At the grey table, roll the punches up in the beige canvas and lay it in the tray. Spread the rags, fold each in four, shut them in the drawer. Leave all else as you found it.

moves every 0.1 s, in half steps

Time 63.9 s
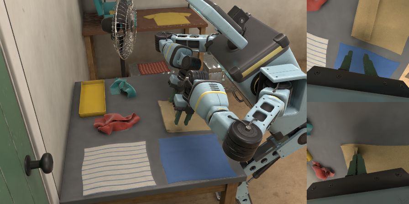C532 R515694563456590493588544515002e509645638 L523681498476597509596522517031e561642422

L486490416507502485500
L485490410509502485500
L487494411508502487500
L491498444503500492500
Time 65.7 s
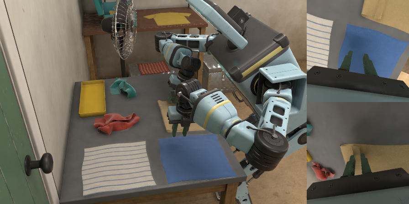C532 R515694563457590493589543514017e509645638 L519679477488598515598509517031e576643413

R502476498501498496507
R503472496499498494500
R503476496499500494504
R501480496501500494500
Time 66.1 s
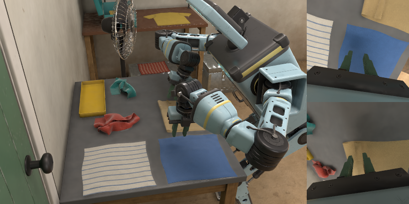C532 R516689562461592493591539515028e509642638 L519679477488598515598509517031e576643413

R499482492501500492509
R498486488503500482500
R495488479505500472510e496486485
R489488466505500468500e492490472
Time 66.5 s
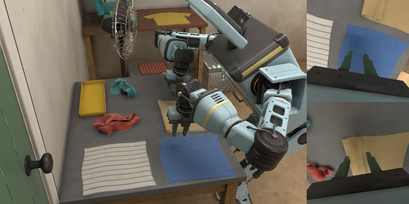C532 R515685558476597496596524516047e508639636 L519679477488598515598509517031e576643413

R486488453506500466510
R481492442506500466500
R479494434506500466509
R476496425506500466500
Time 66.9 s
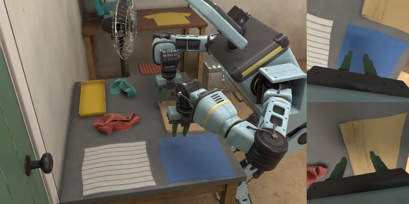C532 R511683545503600500599497517066e506640623 L519679477488598515598509517031e576643413

R474498425505500470500
R483500455503500482500
R494500485
hold
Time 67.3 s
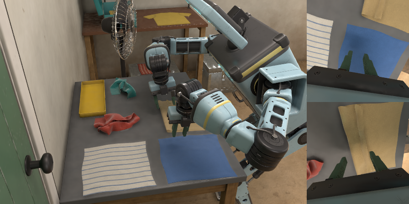C532 R508683536514599502598485517066e505641611 L519679477488598515598509517031e576643413

hold
R500516502499500506500
R502530502498500512497
R502534502498500514500
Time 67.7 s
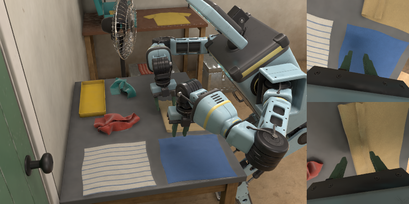C532 R508687537508600501598492517063e505643613 L519679477488598515598509517031e576643413

R502530502498500512496
R502528502498500512500
R502522500498500512500
R500518500
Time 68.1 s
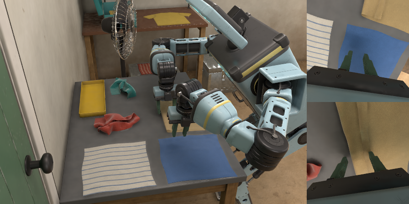C532 R509693537500600500599500517061e505645614 L519679477488598515598509517031e576643413

R500516500500500502500
R500514500
R500512500
R500510500
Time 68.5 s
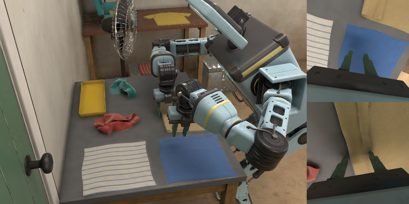C532 R509696537500600500599501517061e505646614 L519679477488598515598509517031e576643413

R500510500
R500508500
hold
hold
hold
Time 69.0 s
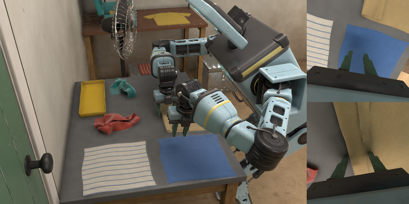C532 R509697537500600500599500517061e505647614 L519679477488598515598509517031e576643413

R500502500500500500496
hold
R500500500500500500496
hold
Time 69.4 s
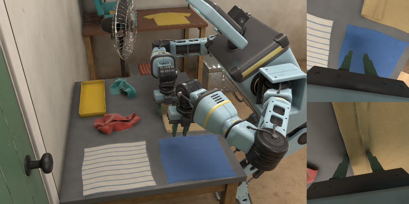C532 R509697537500600500599500517053e505647614 L519679477488598515598509517031e576643413

R498500500500500500496
hold
R500502500500500500496
hold
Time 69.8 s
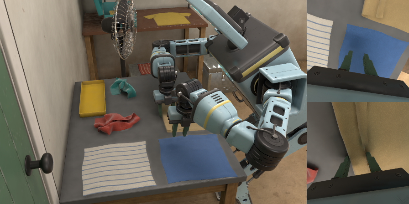C532 R508697537500600500599500517046e505647614 L519679477488598515598509517031e576643413

R500500500500500500497
hold
R500500500500500500496
hold
hold
hold
hold
hold
R500502500
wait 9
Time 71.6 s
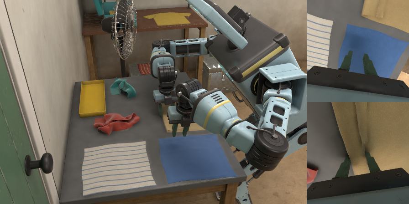C532 R509697537500600500599500517044e505647614 L519679477488598515598509517031e576643413

R498498500498500510500
R498496500497500520500
R496494499496500524500
R494494499496500522496
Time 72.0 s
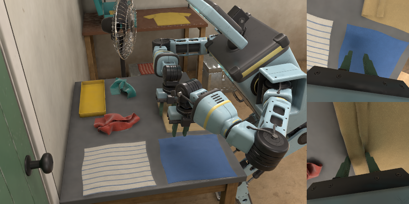C532 R508697537486599498598514517042e505646615 L519679477488598515598509517031e576643413

R492494499496500522500
R492492499496500522500
R492492499496500522496
R492492499496500524500e499482496
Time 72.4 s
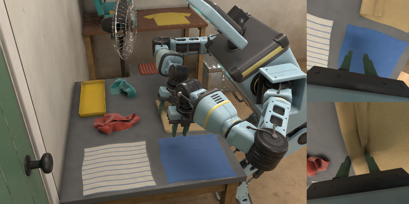C532 R506695537470595495594531516042e505644615 L519679477488598515598509517031e576643413

R492490499496500526500 Le502494498
R490488498495500530500
R486488498495500530500
R486492500495500530496
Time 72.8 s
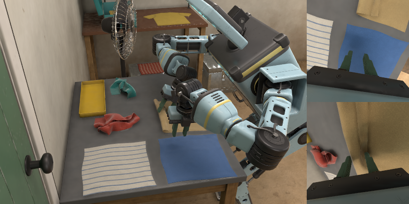C532 R504693536450586491585551514036e505640614 L519679477488598515598509517031e576642413

R484494499495500530496
R486494500495500528496
R492496499497500516496
R498500500499500504496
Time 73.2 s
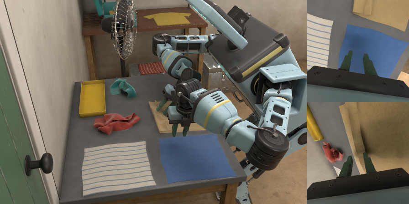C532 R502692536437577489576564513028e505639612 L519679477488598515598509517031e576642413

R500500500500500500496
R500500500500500500496
R500500500500500500496
R500500500500500500496
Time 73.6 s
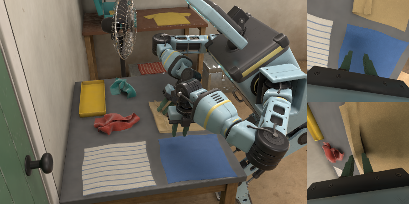C532 R502692536437577489576564513020e505639612 L519679477488598515598509517031e576642413

R500500500500500500496
R500500500500500500496
R500500500500500500496
R500500500500500500496
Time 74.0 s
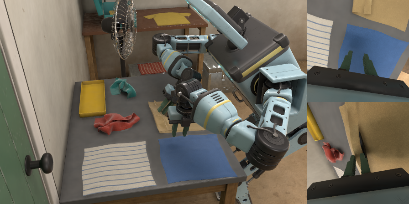C532 R502692536437577489576564513012e505639612 L519679477488598515598509517031e576642413

R500500500500500500496
hold
hold
R504490501502500488512
R508480501504500476523
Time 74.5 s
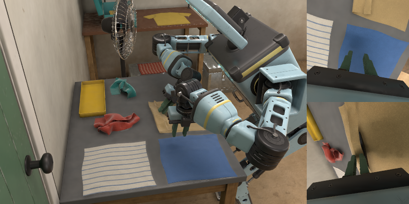C532 R502691536439579490578561513016e505639612 L519679477488598515598509517031e576642413

R508476501504500474500
R506478501504500474509
R502482500507500471500
R498484500507500469507
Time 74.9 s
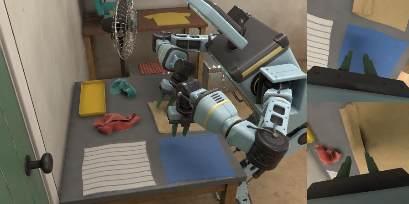C532 R503686536457590493589543515039e505637614 L519679477488598515598509517031e576642413

R498486500505500468500
R496488499503500468507
R494488499503500468500
R492490499505500468507
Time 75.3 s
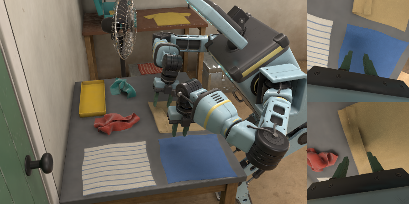C532 R502683536481598496597520516053e505637615 L519679477488598515598509517031e576642413

R490492498507500471500
R488494498505500472500
R492496499503500482500
hold
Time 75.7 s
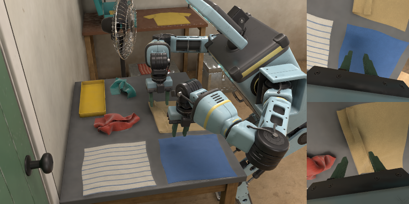C532 R500682536499600500599501517060e505638612 L519679477488598515598509517031e576642413

hold
hold
R527506523500502500496 L519508532496500497500
R556512544 L536518563493500495500
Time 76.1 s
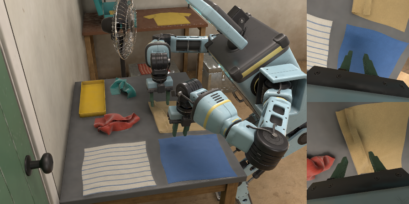C532 R503682537500600500599500516058e505639614 L521680479489598514598509517031e574642413

R568514554500500500496 L544520578491500494500
R568512552500500500496 L544520576493500495500
R566512552500500500496e506502548 L543520572493500493500
R566514552500500500496 L543520572493500493500
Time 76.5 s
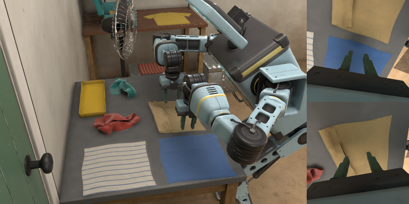C532 R518685549499600500599501516050e506641625 L531685496494599508599505516031e561643421

R566514552500500500496 L542520574493500495500
R566514552500500498496 L542520574493500495500e430498565
R566512552500500498496 L542520574493500493500e431496572
R563510549500500498496 L541518570493498493500
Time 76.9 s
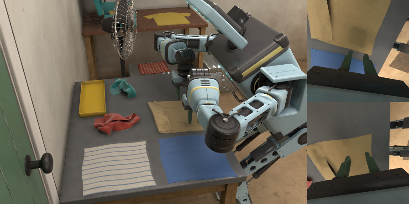C532 R532688561500600500599500516042e508643634 L540689512498600502599501516031e546643435

R538506529500500500496 L525510543
R511502508502500500496 L508504513498500500500
R500500498502500498496
R500500500500500498496
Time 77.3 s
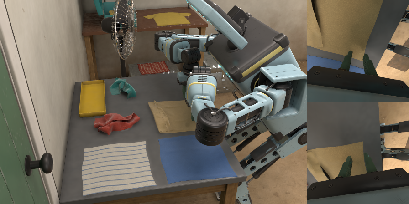C532 R537689564500600500599500516034e508643636 L544691518500600499599501517031e541644442

R500500502500500500496
R500502500
R500510498 L502510500
R500520500 L504520501
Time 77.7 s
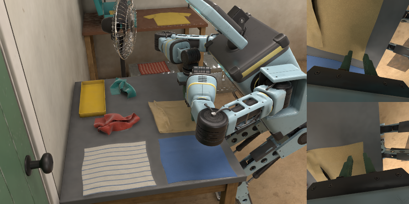C532 R537690564500600500599500516030e508644636 L544691518500600500599501517031e541644441

R502524500 L504524503
R502524500 L504524503502500498500
R502524500498498500500e503508505 L504524501
R500522502 L502522500
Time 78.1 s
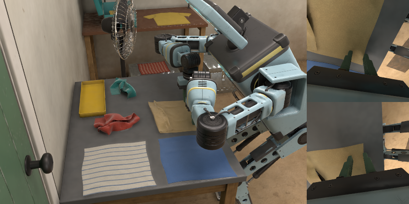C532 R537696565500600500599500517030e509647636 L544697518500600501599500517031e542648441

R500514502
L500504500
L500500500
hold
hold
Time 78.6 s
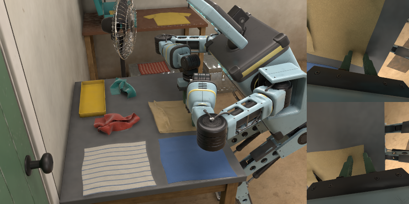C532 R537697565500600499599500517030e509647637 L545698518500600501599500517031e542649441

R500502500 L500502500
R500504500 L500504500
R500504500 L500506500
R500504500500500500495 L500506500500502500495
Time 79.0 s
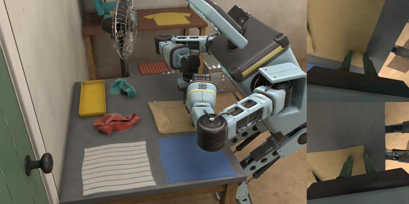C532 R537698565500600499599500517029e509648637 L545699518500600501599500517029e542649441

R498506500
R496506499500500500495 L496504499500500500495
R496506499 L494506499
R496506499500500500495 L494506497498500500495
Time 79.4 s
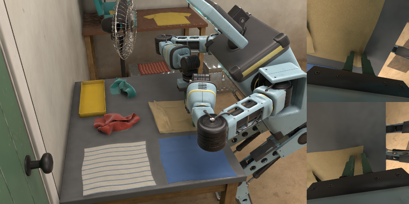C532 R537698565500600499599501517015e509648637 L544699518500600501599499516017e542649441

R494506499 L494506497
R494504499500500500495 L494504499500500500495
R494504499 L494506499
R494504499500500500497 L494506497500498500497
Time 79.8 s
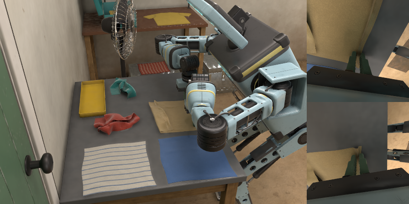C532 R536698564500600499599501517005e509648637 L543699518501600501599499516008e542649441

R494506499 L494506497
R494506499500500500497 L494504499500500500497
R492504499 L494506499
L494506499500500500497
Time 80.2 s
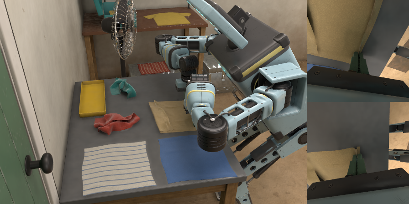C532 R535698564500600499599500517002e509648637 L542699518501600501599499516002e542649441

hold
R498506502
R498506502500500500504 L498504498498500500504
hold
L498506500500500500500
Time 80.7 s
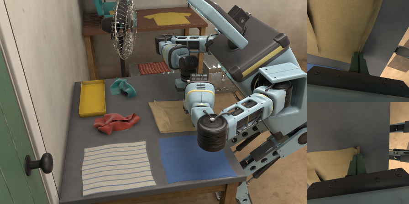C532 R535698564500600499599501517002e509648637 L542699518501600501599499516002e542649441

hold
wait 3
R492484499502500498500 L494484499
R486462498503502496500 L490462498500500498500
R484452497503502494500 L486452498501500496500
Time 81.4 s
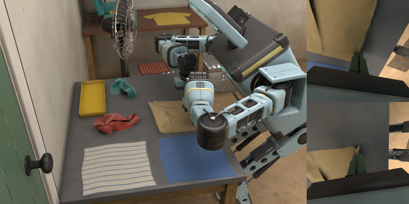C532 R534694564501600500599499517002e509646637 L541695518501600501599499516002e542647441

R482450497501500494500 L484454497501498494500
R478454496501500494500 L482456497
R476458498503500494500 L480458497499500496500
R474458498503500494500 L476458496499500494500
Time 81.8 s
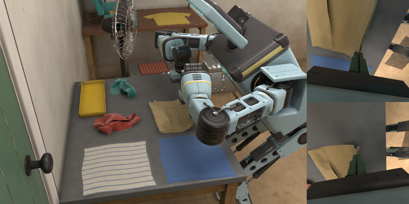C532 R529684563506600502598494516002e509641637 L537685517505600501598495517002e542642441

R470458495501500494500 L474458496501500492500
R468462497501500494500 L470460495501500492500
R464462496501500492500e500478498 L464462494501500492500e500466502
R462468496501500492500e500468498 L462466496501500494500e501458504
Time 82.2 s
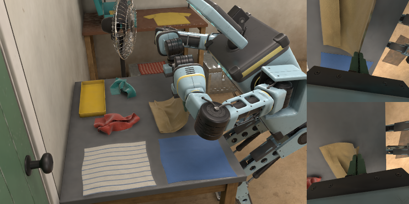C532 R522675563511599502598489516002e509636637 L530676516511599502598489517002e541636442

R460472495501500492500e503466496 L460470495501500494500e499468504
R458476495501500492500e501474494 L458476495501500492500e496480510
R454480494501500494500e501476492 L455482492501500492500e496480510
R452484494501500494500e502472488 L452484494501500494500e496474512
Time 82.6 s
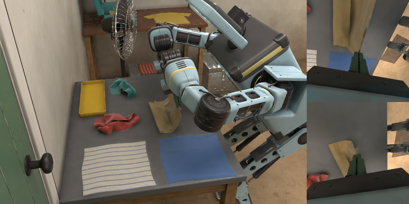C532 R513669561517599503597483516002e509630635 L521670515516599503597484517002e541630443

R450484496501500492500e498478486 L450484494501500494500e493482517
R450488496501500492500 L450488494501500492500e488494520
R450494494501500494500e497490479 L452494494501500492500e488486522
R452500494503500494500e498484477 L453498492499500494500e490480521
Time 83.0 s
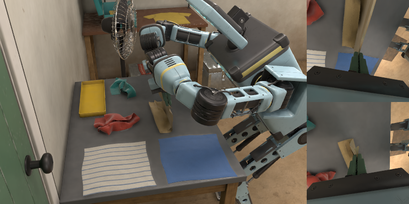C532 R503667560522597504596478516002e509626632 L511668514521598504596478516002e539627448

R452504494503500494500e498490477 L453502492501500496500e490490521
R452508494501500496500e496500475 L455508492501500494500e488500522
R454512494501500496500e496500475 L455512492501500494500
R458516497501500494500e497492471 L456514495501500494500
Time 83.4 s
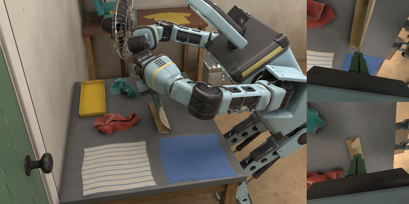C532 R491668559527596505595473516002e508625626 L499669512526596505595473516002e536626453

R458516495501500494500e497496471 L458516495499500496500
R462518496501500496500 L463518494499500496500
R464522496501500496500 L464522494501500496500
R466526496501500496500 L468526495501500496500
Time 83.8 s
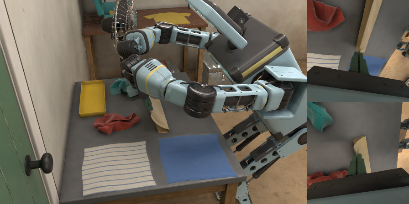C532 R483672558531595505594469516002e507626620 L491673511530595505594469516002e533629459

R470532497503500496500 L470532495501500496500
R472536497503500496500 L472536495501500496500
R474536498501500496500 L474536496
R486524500 L484522497498500498500
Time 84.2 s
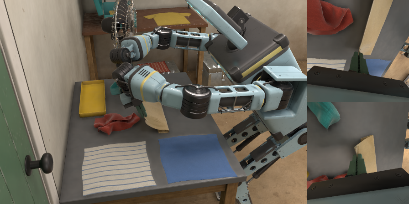C532 R476679557534594506593465515002e506631614 L484681510533594506593466516002e530634465

R496508501
hold
hold
hold
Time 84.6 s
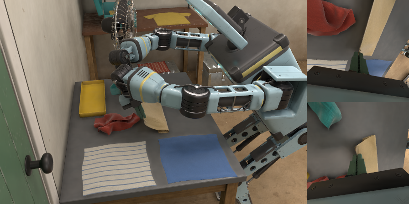C532 R476680557534594506593466515002e506632613 L484681510534594505593466516002e530634466

hold
R494512499 L492514499
R486526498 L486528498
R484532497 L484532497
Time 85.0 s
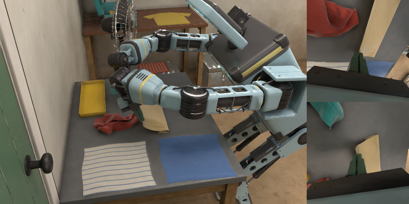C532 R474684556534594506593465515002e506633612 L482685510534594505593466516002e529636467

R486528500 L484526497502500500500
R490524500 L488524496
R492522499 L492522497
R494520499 L494522497
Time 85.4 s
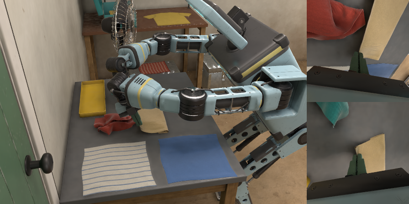C532 R472689556534594506593465515002e505637610 L479691510534594506593466516002e529639469

R496520499 L496520499
R498518502 L496518499
R498516502 L498516500
R498514500 L498514498
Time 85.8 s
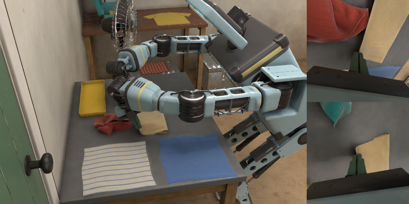C532 R471693556534594506593466515002e505639609 L479695510533594506593466516002e528641470

R498512500 L498512498
Le500496502
R500502502
hold
